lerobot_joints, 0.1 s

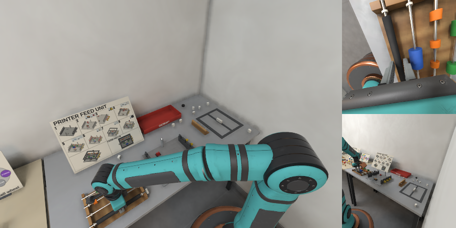R joints -30 -2 118 0 64 136, 527 270 35, 0 0 -100, 96 -27 0, 24. Camera 143 375 793, 51 -61 -61, -78 -63 -1
{"j1.pos": -30.2, "j2.pos": -2.1, "j3.pos": 117.7, "j4.pos": -0.2, "j5.pos": 64.5, "j6.pos": 136.2, "grip.pos": 22}

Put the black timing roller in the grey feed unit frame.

{"j1.pos": -30.2, "j2.pos": -2.1, "j3.pos": 118.0, "j4.pos": -0.2, "j5.pos": 64.1, "j6.pos": 136.2, "grip.pos": 22}
